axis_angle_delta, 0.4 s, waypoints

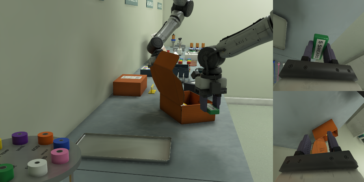R 33 -252 132, -4 59 -81, -92 28 25, 50. L 106 328 125, -2 0 -100, -99 15 2, 33. Base. Camera 683 1263 432, -31 -92 -23, -95 32 0

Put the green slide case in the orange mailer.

right position: 0.0 0.0 0.0
left position: -10.6 -2.0 3.7; rotation: 0.06 0.11 0.99 5.8; gripper: 2.9
base: 0.0 0.0 0.0
